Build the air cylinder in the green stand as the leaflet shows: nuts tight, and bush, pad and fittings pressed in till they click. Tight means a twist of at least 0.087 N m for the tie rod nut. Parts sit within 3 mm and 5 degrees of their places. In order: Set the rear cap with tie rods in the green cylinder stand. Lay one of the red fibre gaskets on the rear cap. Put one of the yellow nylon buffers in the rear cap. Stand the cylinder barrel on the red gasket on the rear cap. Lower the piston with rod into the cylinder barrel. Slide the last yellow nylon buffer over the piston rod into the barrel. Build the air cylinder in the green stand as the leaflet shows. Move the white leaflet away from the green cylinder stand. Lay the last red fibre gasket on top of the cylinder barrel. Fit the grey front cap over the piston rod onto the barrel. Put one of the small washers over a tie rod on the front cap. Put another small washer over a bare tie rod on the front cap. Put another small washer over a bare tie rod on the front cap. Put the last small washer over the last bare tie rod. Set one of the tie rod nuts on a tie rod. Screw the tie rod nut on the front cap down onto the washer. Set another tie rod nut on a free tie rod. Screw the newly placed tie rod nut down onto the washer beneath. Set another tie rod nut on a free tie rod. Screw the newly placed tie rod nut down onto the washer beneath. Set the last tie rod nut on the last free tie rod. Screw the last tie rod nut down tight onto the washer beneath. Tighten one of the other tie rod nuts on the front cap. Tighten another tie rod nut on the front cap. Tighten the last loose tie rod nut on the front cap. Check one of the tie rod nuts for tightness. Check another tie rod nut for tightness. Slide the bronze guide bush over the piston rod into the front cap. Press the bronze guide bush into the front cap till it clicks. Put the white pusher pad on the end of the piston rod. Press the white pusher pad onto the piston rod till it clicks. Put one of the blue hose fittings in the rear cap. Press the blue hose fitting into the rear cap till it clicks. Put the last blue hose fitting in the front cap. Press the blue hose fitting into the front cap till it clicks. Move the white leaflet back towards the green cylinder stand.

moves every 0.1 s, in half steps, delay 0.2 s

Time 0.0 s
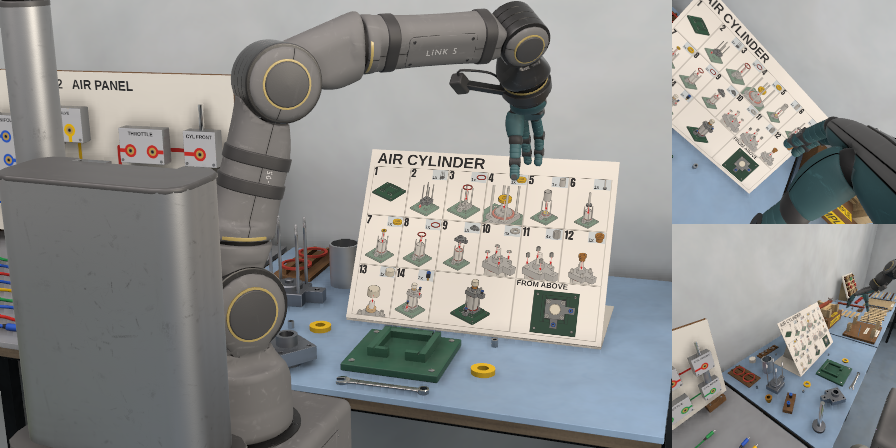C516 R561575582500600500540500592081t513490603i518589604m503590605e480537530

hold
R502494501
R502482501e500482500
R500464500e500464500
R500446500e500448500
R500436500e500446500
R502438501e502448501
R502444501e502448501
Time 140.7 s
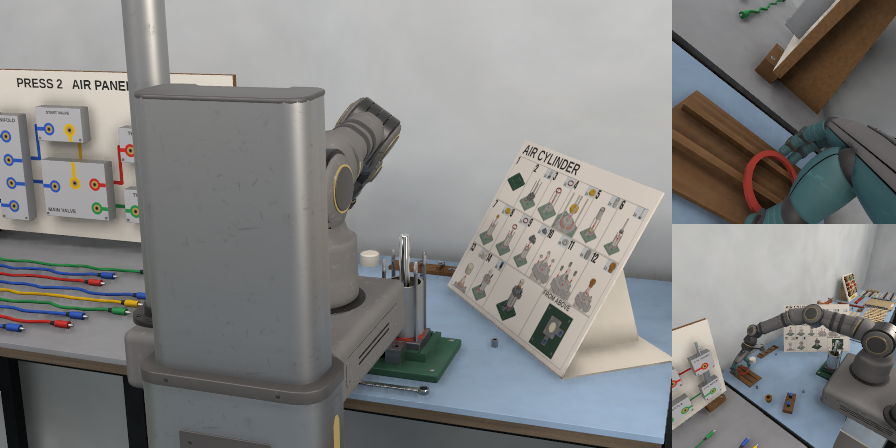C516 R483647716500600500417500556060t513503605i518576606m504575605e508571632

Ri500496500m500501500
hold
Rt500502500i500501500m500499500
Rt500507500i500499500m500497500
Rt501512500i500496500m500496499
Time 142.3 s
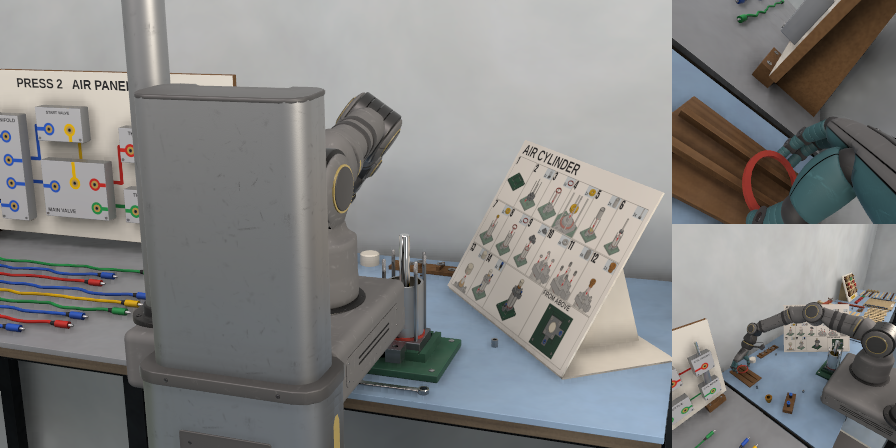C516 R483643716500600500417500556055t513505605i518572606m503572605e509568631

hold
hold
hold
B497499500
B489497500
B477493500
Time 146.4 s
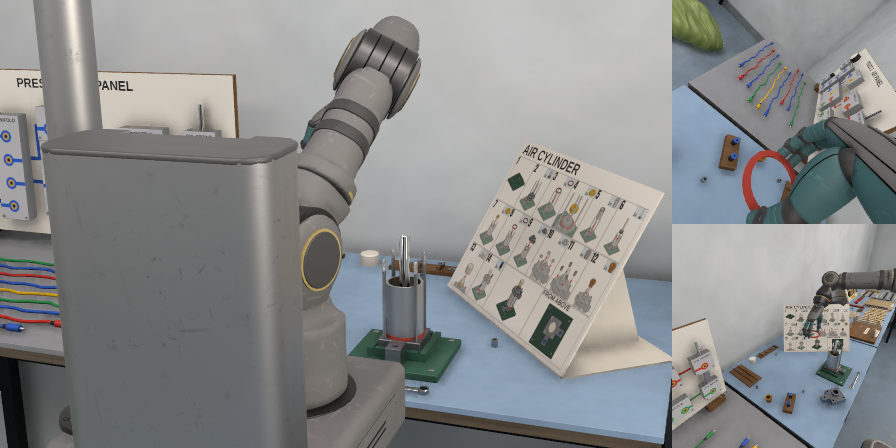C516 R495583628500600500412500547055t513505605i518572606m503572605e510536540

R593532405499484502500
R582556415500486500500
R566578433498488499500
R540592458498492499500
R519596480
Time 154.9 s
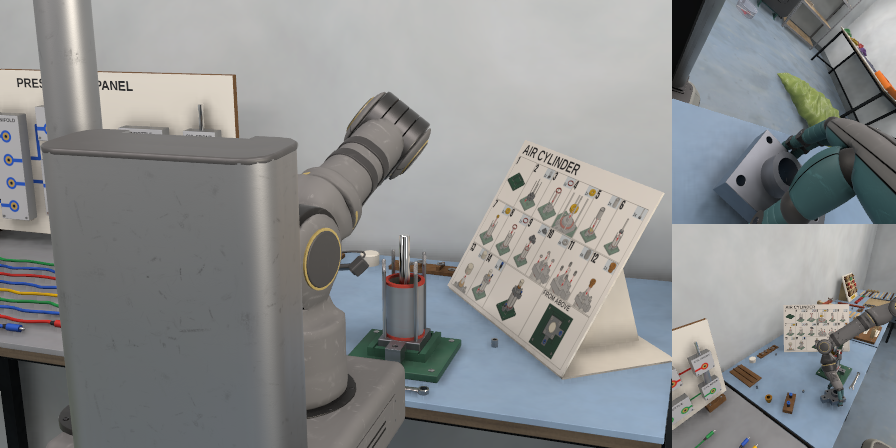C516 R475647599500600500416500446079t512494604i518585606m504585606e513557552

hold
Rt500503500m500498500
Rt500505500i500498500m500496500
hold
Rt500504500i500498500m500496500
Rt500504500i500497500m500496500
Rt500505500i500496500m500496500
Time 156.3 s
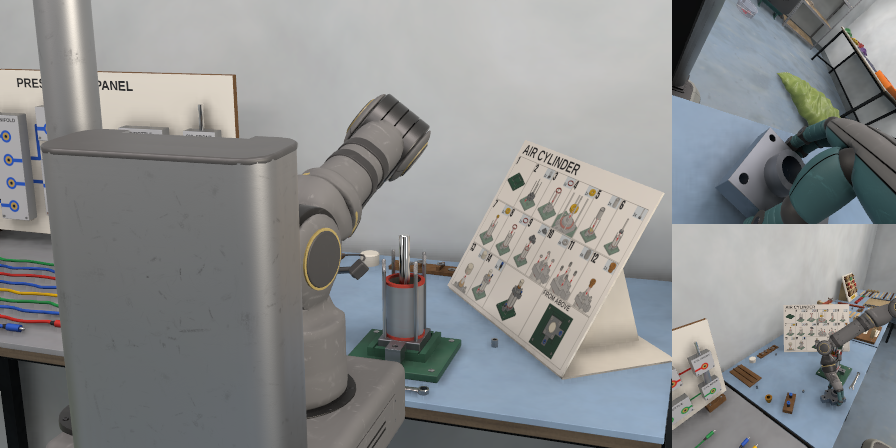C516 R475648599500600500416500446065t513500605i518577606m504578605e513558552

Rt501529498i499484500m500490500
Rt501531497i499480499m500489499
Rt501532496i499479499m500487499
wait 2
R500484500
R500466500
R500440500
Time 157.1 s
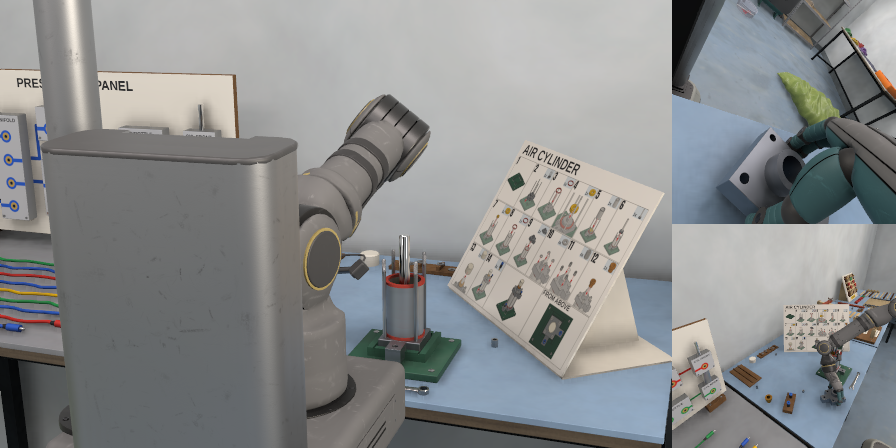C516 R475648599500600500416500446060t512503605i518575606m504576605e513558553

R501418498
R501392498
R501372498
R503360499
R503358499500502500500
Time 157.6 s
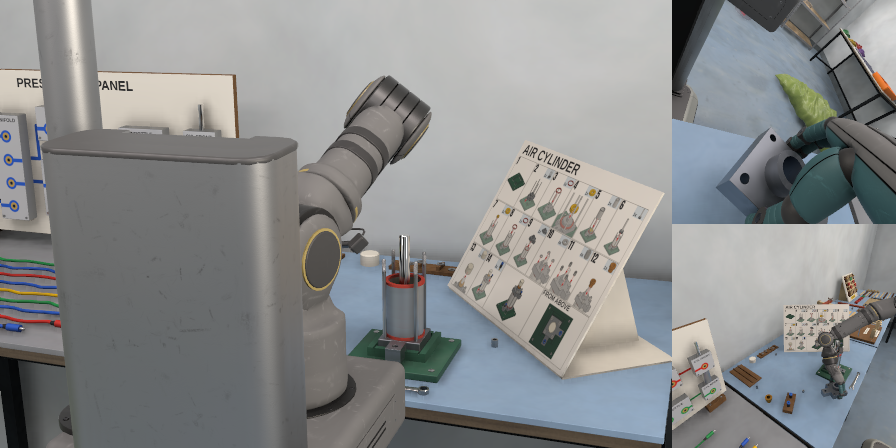C516 R475638599500600500416500446060t512503605i518575606m504576605e513551549

R513366501499518502500
R523380501499536502500
R539406501499556502500e514450441
R545432502500566500500
R549454502500572500500
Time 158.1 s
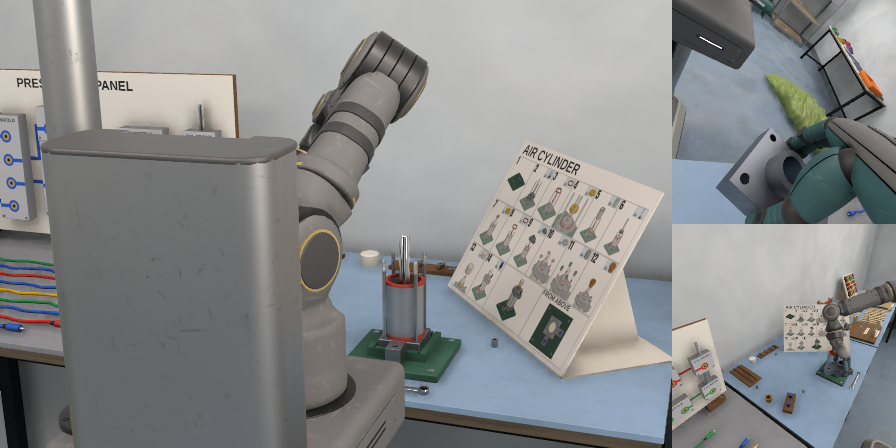C516 R476606599500600500411500454060t512503605i518575606m503576605e511537540

R549466503500574500500
R549474503500574500500
R549478503500574500500
R549482502500574500500
R549484502500574500500
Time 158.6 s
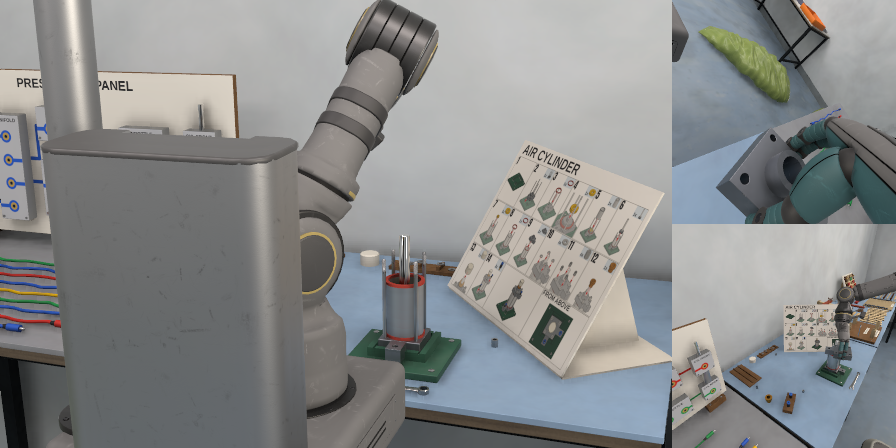C516 R486595600500600500400500504060t512503605i517575606m503576605e513527527

R549486502500574500500
R549488503500574500500
R549490503500574500500
R549492503502574501500
R549492503500574500500
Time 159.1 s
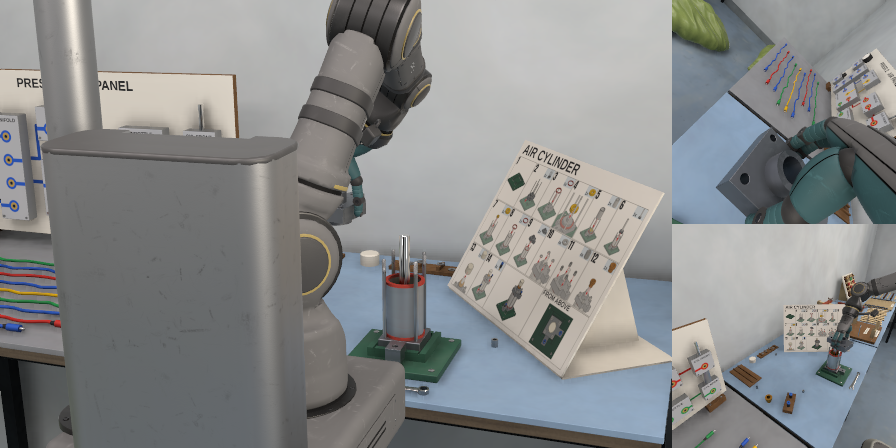C516 R496593600500600500414500552060t512503605i517575606m503576605e507519516

R551494502500574500500
R549496503500574500500
R549500503500574500500
R546502504501570498500
R544504504501566498500
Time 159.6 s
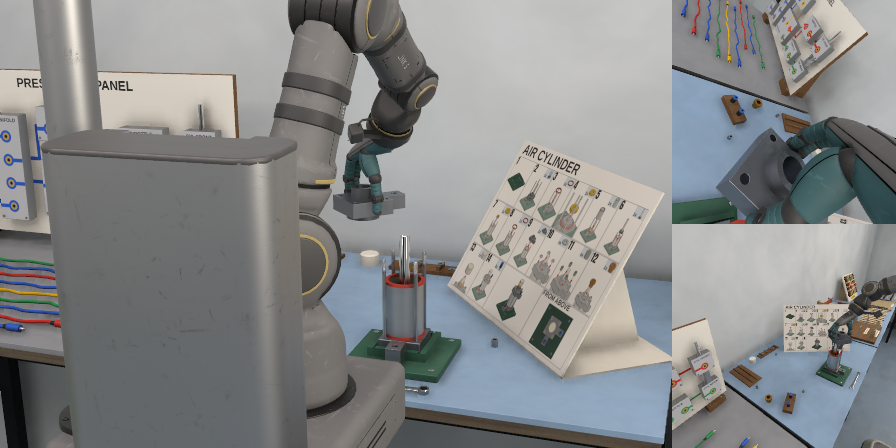C516 R506591601500600500455500589060t512503605i517575606m503576605e497514510

R540504502501560498500
R536506502500554500500
R532506503500548500500
R527510503500542500500
R523516501500536500500
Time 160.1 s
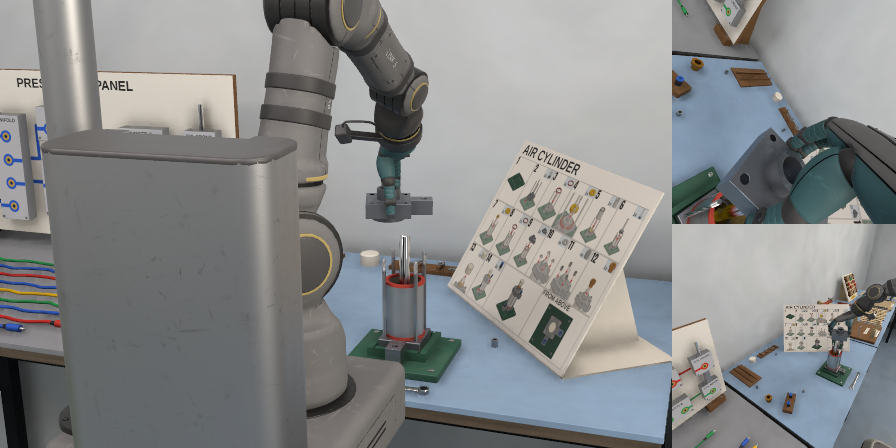C516 R516593602500600500508500600060t512503605i517575606m503576605e492513509

R519520502500530500500
R513516501500520500500
hold
hold
hold
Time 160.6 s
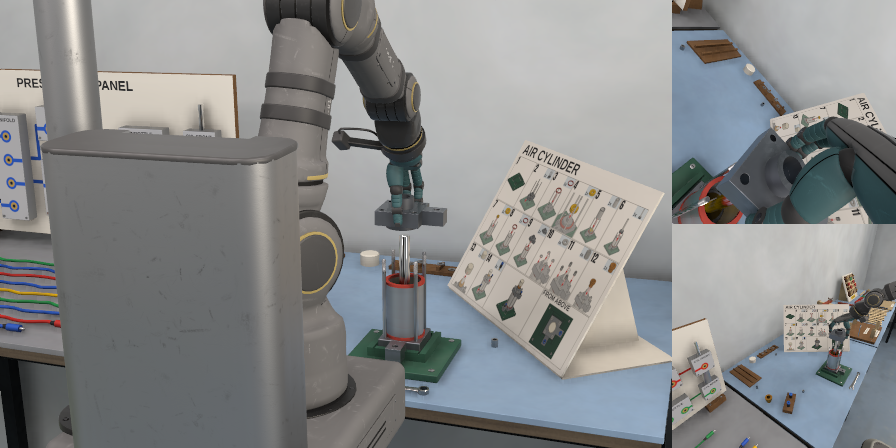C516 R521596602500600500533500594060t512503605i517575606m503576605e492514511

hold
R503508499
R503520499500498500500
R503536499
R502544501
R500548500
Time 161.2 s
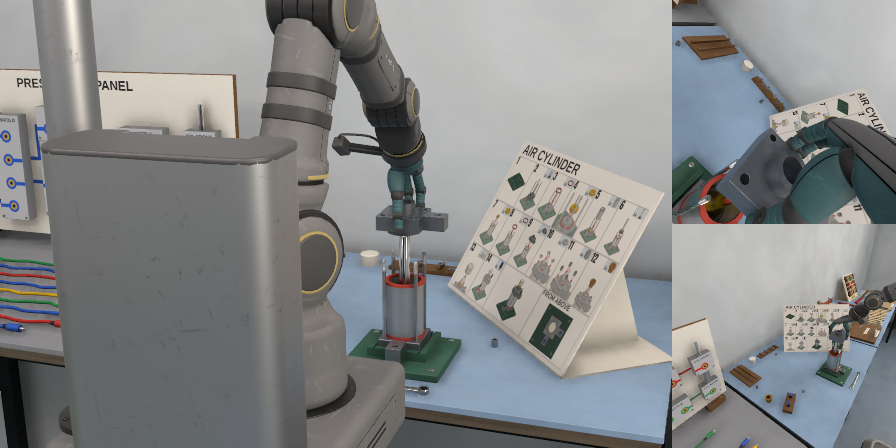C516 R521599602500600500534500594060t512503605i517575606m503576605e493514512

R500546500
R501532498
hold
hold
hold
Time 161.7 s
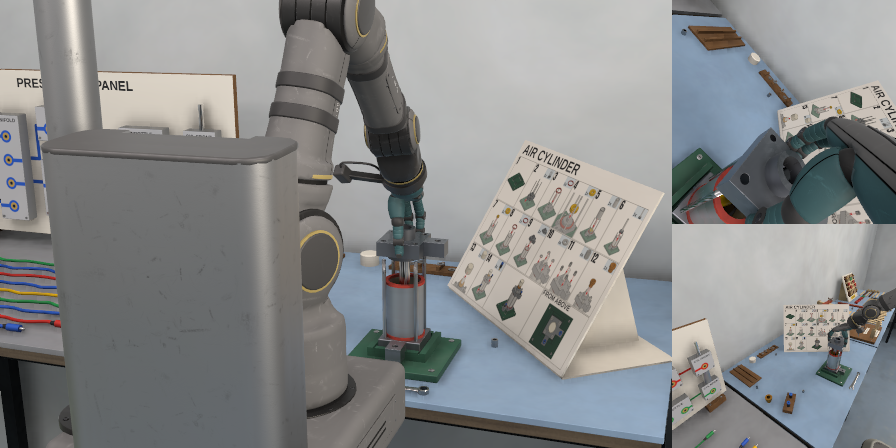C516 R521608602500600500534500594060t512503605i517575606m503576605e496515516

R502504501498498499500
R501508503
R501512503
R500510500
hold
R501502498
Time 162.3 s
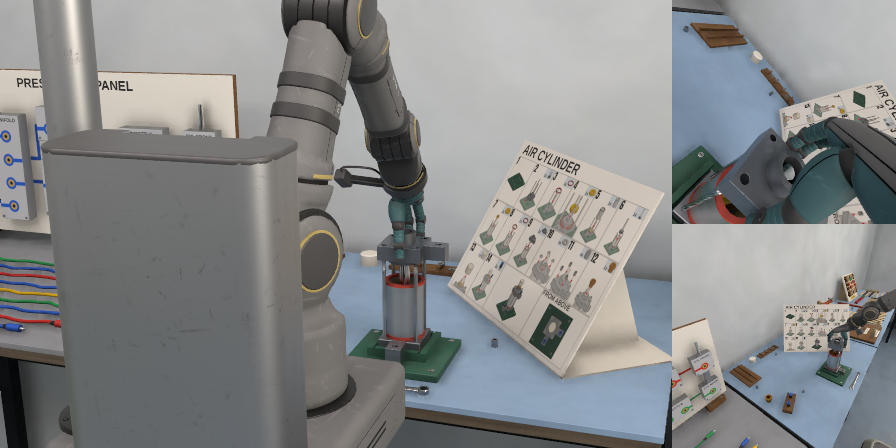C516 R521610602501600499533501594060t512503605i517575606m503576605e496516517

hold
hold
hold
R502514501
R502528501
R500536500
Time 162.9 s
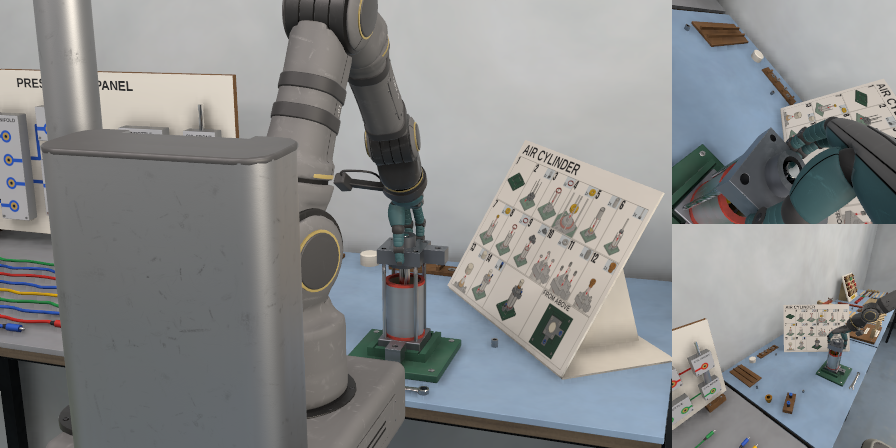C516 R521611602501600499533501594060t512503605i517575606m503576605e496516517

R500530500
R500522500
R501518498
R501516498
R501516498
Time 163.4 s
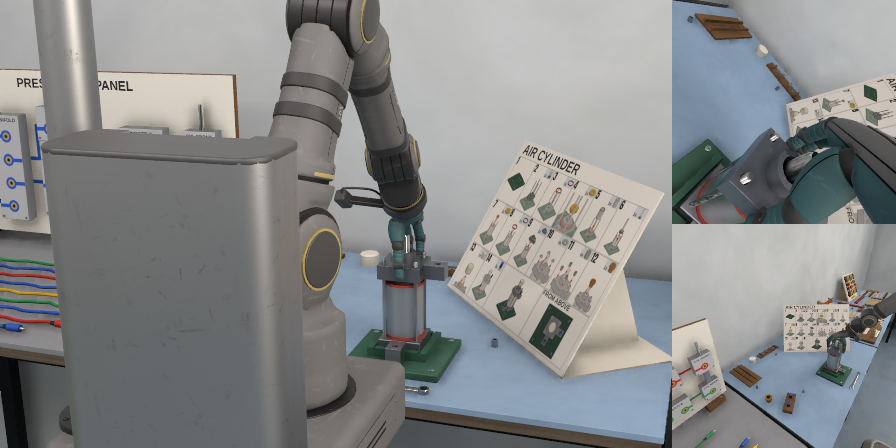C516 R521617602501600499533501594060t512503605i517575606m503576605e497518521

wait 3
Rt502524498i500485499m500491499
R502504501t500508500i500495500m500497500
R502502501t500499500i500501500m500501500
R500500500t500499500
Rt500499500i500502500m500502500
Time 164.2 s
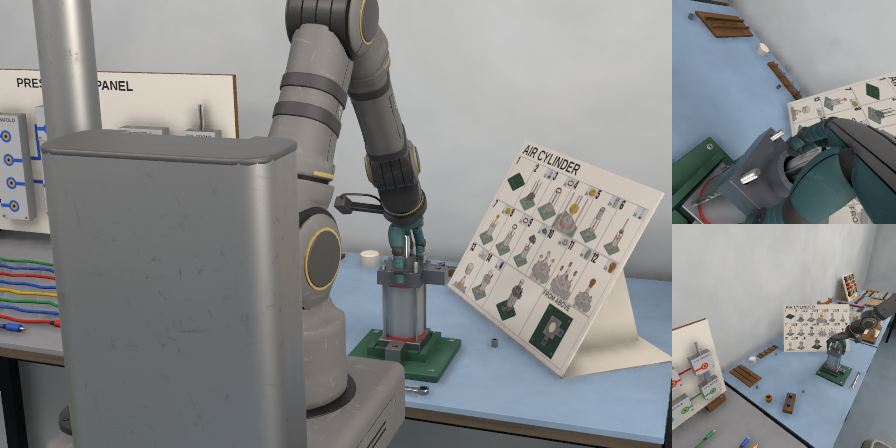C516 R521619602501600500533500594061t512502605i518575606m503576605e497518523

Rt500499500i500502500m500503500
Rt500495500i500506500m500508500
Ri500506500m500506500
hold
hold
hold
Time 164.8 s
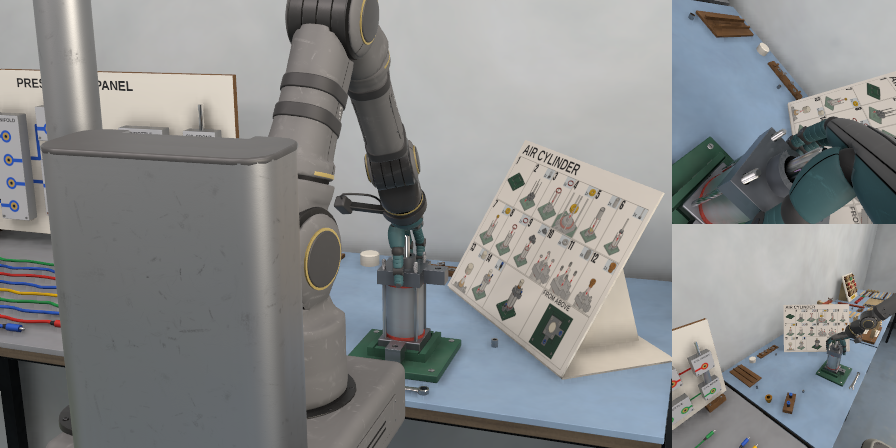C516 R521619602501600499533501594072t512497605i518581606m503582605e497518523

R503484499
R503466499
R503440499
R502420501
R500406500
R500402500
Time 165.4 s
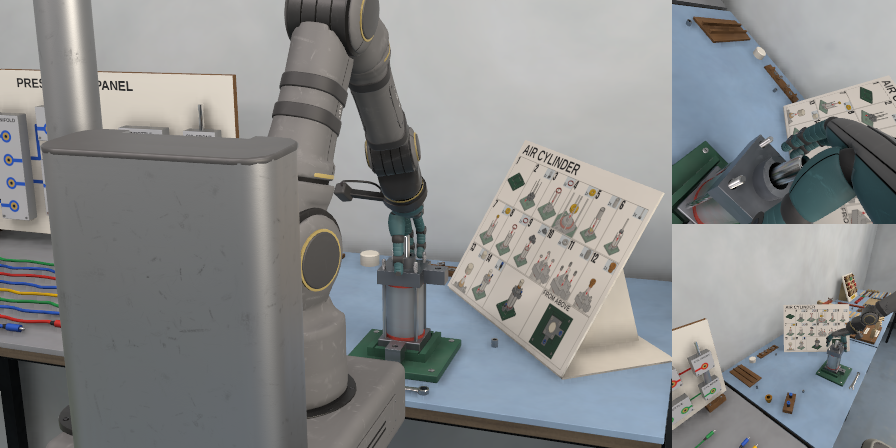C516 R521613602501600499533500594077t512495604i518584606m503584605e497517520

R500414500500500500500
R500430500
R502458501
hold
R502496501
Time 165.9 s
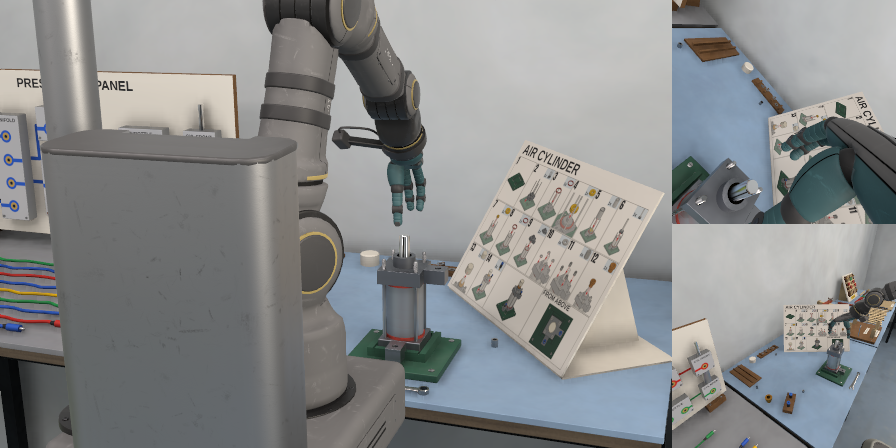C516 R521594602501600499533500594077t512495604i518584606m503584605e492513511

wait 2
Ri500501500m500499500
Rt501498500i499502500m500488499
Rt501497499i497503499m500465486
Rt501496499i496503499m501456467
Rt500496499i496503499m502467461
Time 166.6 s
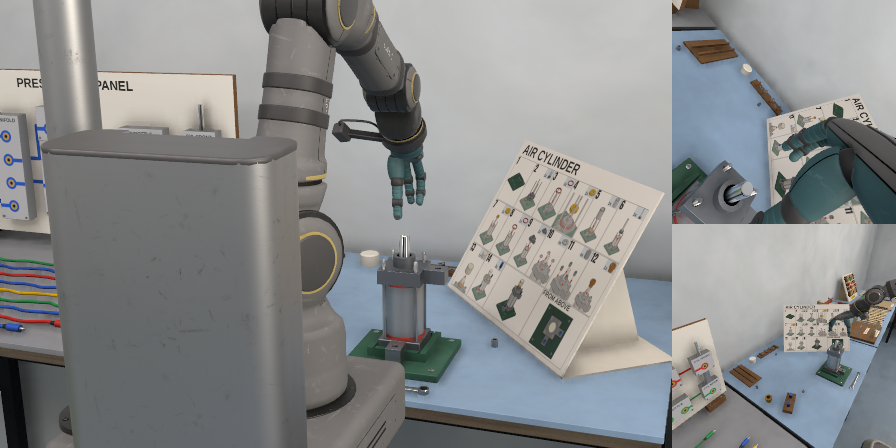C516 R521593602501600499533500594075t512494604i517586605m503577605e491513510

Rm502485470
hold
Rm500499495
hold
B503501500
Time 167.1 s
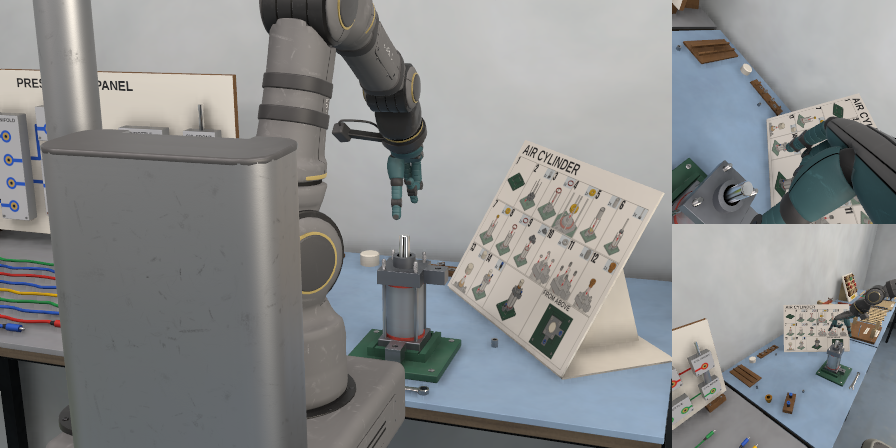C516 R521593602501600499533500594060t513489603i513587604m505536563e491513510

B512505500
B525510500
B538516501
B549520501
B557523501
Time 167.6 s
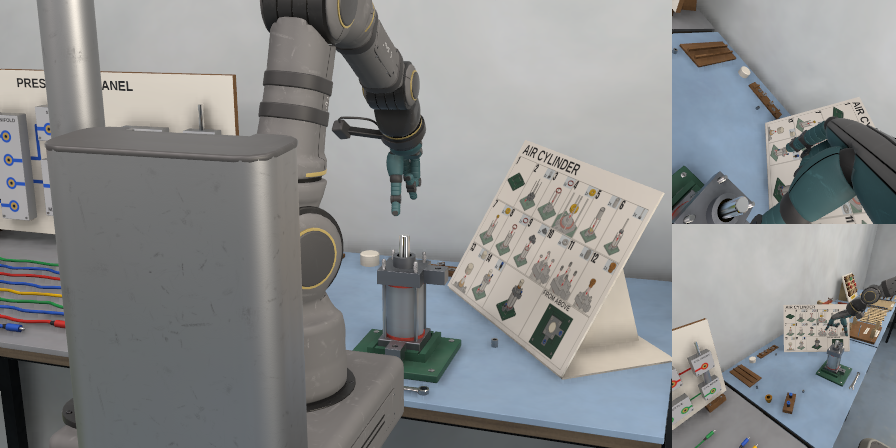C516 R521593608501600500533500594060t513489603i513587604m505536562e491513514

B561524501
B562525501
B560525501
B555523501
B546519501
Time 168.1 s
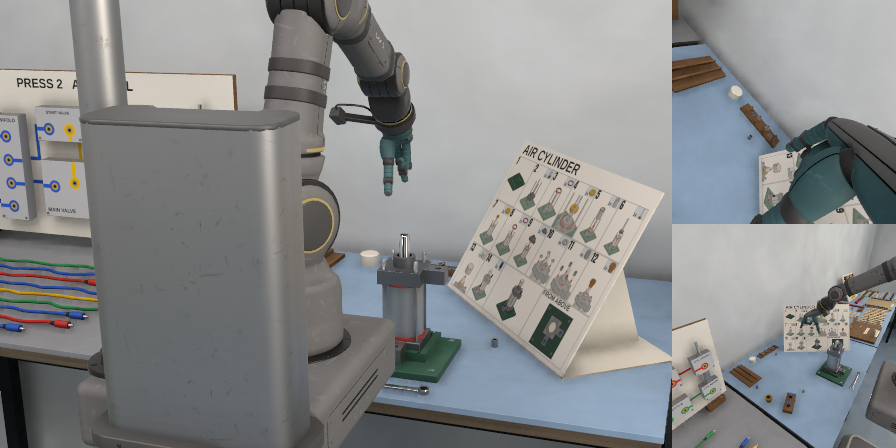C516 R520593637501600499533500594060t513489603i513587604m505536562e490513544

B535514500
B522508500
hold
hold
hold
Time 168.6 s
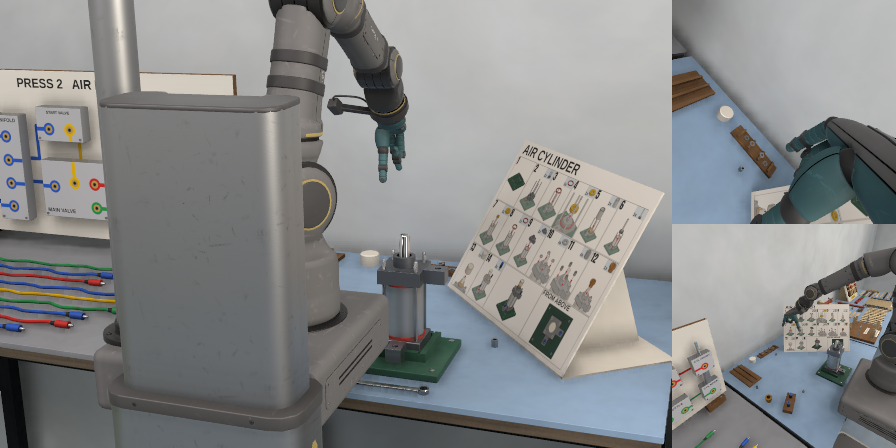C516 R519593661501600499533501595060t513489603i513587604m505536562e489513567

hold
hold
R504496515t500504501i500496501
R510494533500502500500t500508501i500491498
R517508562500504500500t500511497i500488492
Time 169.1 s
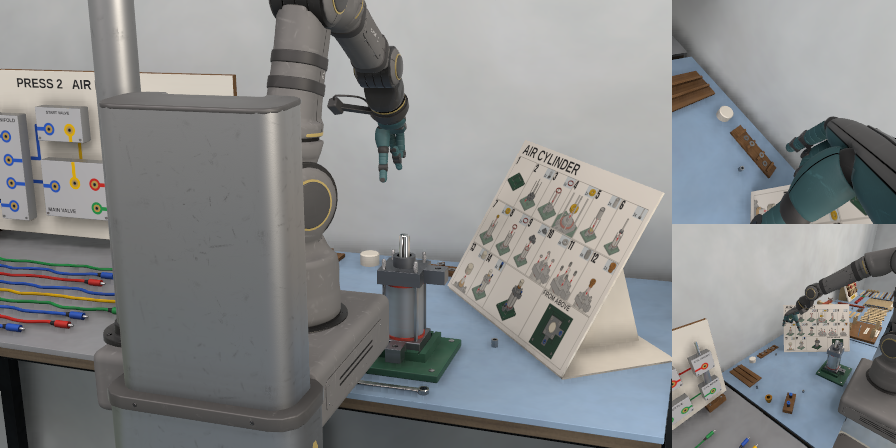C516 R519593660501600499533500595060t513489603i513587604m505536562e489513567

R524530586500506500500t500513491i500490490
R526552601500506500500t500512487i500491487
R527564605502506501500t500510489i500491493
R526574601502506501500t501511494i501490496
R525580598t500510497i501491499
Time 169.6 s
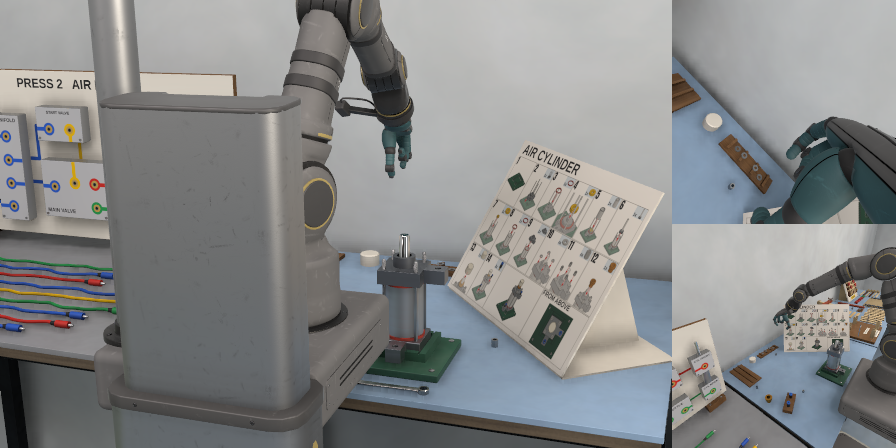C516 R523598675500600499535501594034t513507595i513569594m505536562e497518578

R525586594503504499500t501510499
R523590588503504499500t501508499i501495499
R522596581503506499500t500499500i500498499
R520600576t500502499i501493498m500500498
R518606564502504501500t500498500i500498500m501500500
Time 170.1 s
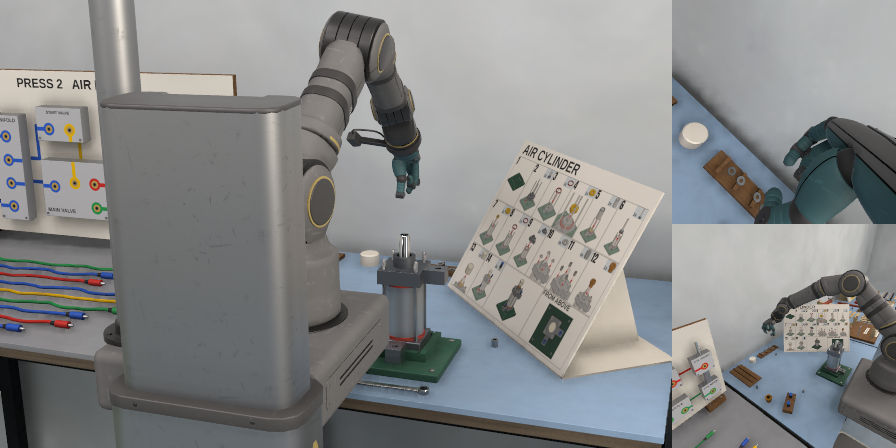C516 R527614694500600499538501592016t514520591i514559592m505536562e504535599

R515606552t500503500i500499501
R510592533t500502499i500498500m500500501
R506572518t501509497i502491497m500500498
R501542507t500501500i500499500m499500500
R502518501t500500501i499503501
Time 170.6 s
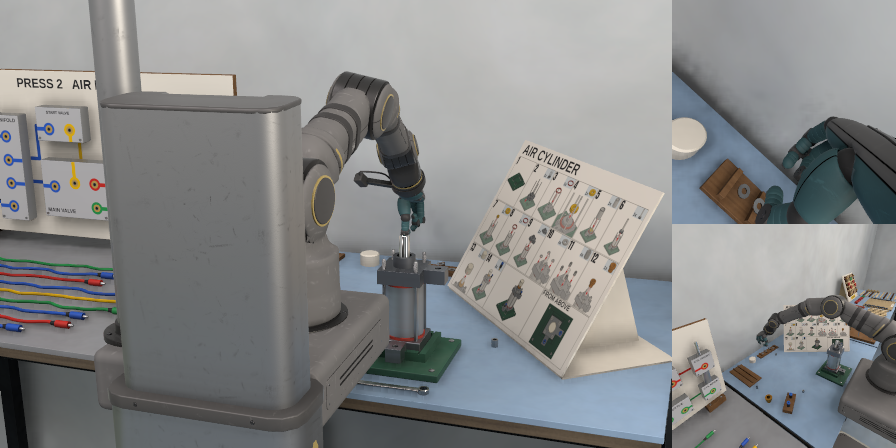C516 R530637707499600499541501591011t514522590i515555591m506536562e505557612

R502502501
hold
hold
R500526500
R500550500
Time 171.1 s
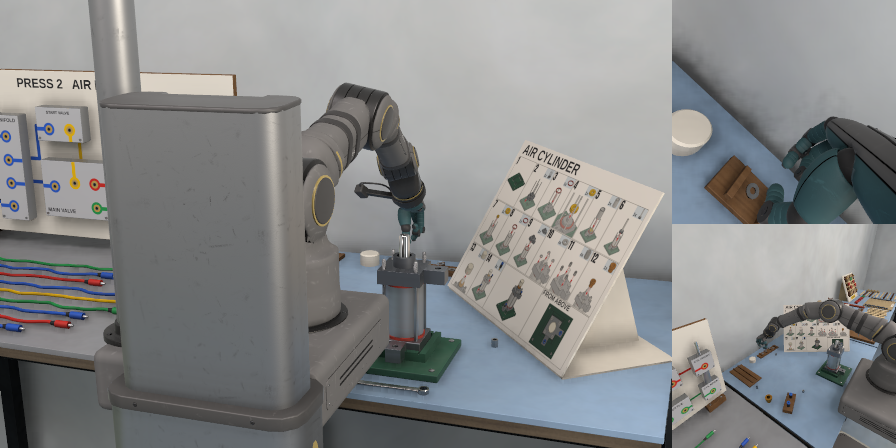C516 R531641708500600500541500591010t514523590i514556591m505536562e505562614

R500560500
R502546501
R500530500
R501520498
hold
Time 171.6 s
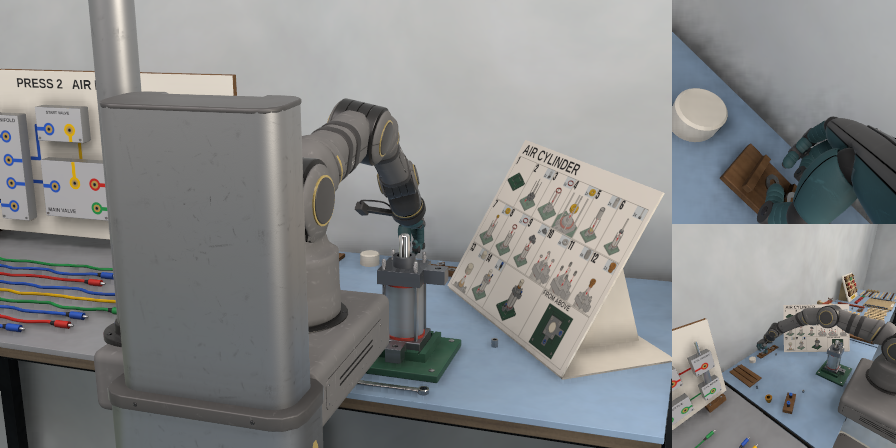C516 R531650708500600500541500591011t514523590i514556591m505536562e505568615

R503504499
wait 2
Ri500501501
Rt500503500i500498501
Rt500505500i500496501
R501502498498502499500
Ri500495500
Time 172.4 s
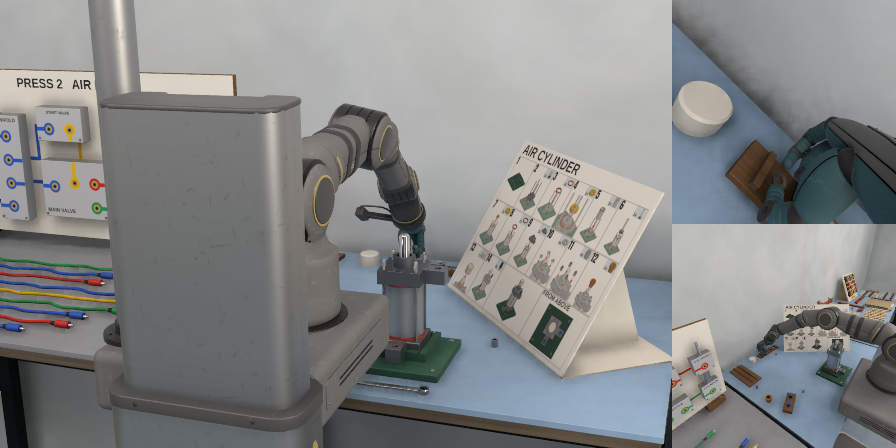C516 R531652708500600500541500591009t514524590i515555591m505536562e505570615

Ri501495500
R501504498500500500500i501495500
Rt500501500i500495500
Rt500502500i500495500
Rt501500499i500498499
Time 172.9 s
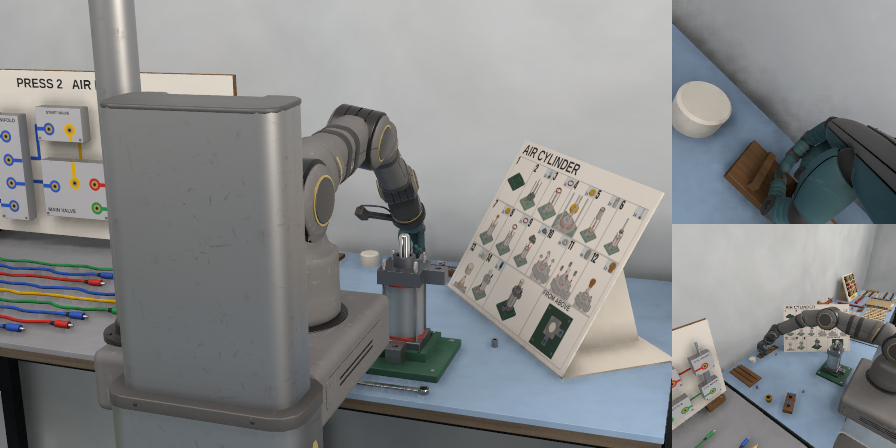C516 R531652708500600500541500591003t514528591i515550592m505536562e504570616

Rt501503498i501497498m501500498
Rm501500497
Rt501504498i501495498
R499502497m500500497
Rt500504499m500500497
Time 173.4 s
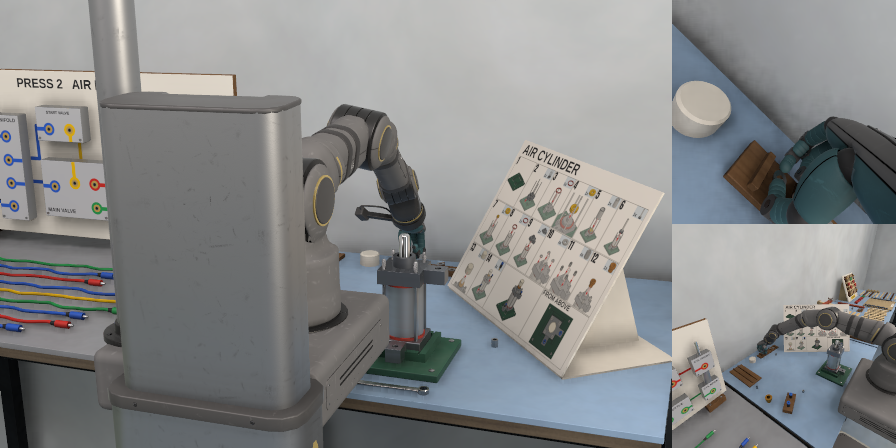C516 R531652708500600500541500591003t515527590i515550591m505536560e504570615

hold
hold
R499496497t500506497i501493497m500500498
R499488497t500508496i501492496
R501480498t501508496m500500498
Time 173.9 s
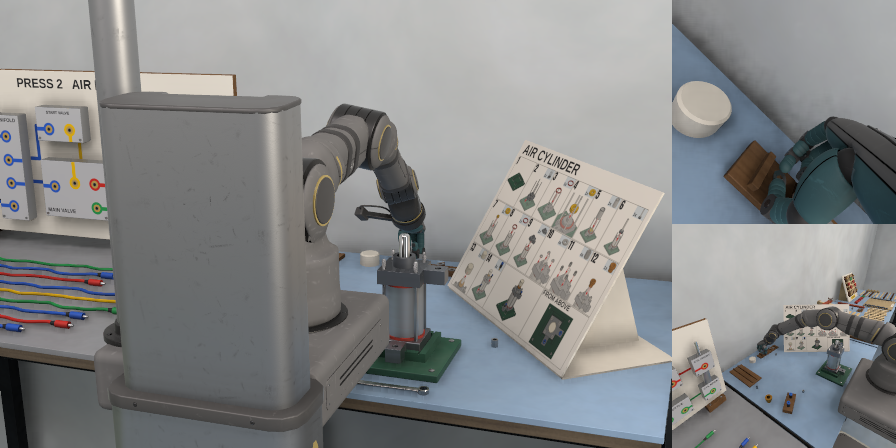C516 R531652708500600500541500591003t515527590i515550592m506536557e504570615

R502470501m500501498
R503454499
R500432500
R500400500
R500378500
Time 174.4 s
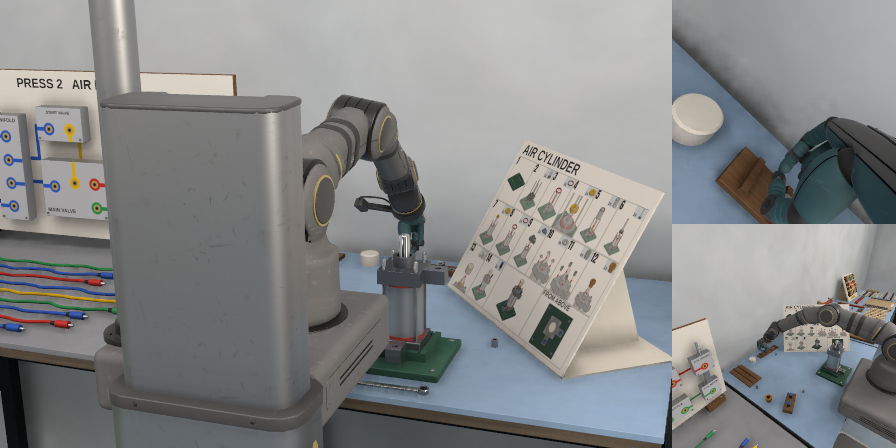C516 R531646708500600500541500591003t515527590i515549592m506537554e504566615

R501362498
R501358498
R501358498
R500358500
R500358496500498500500
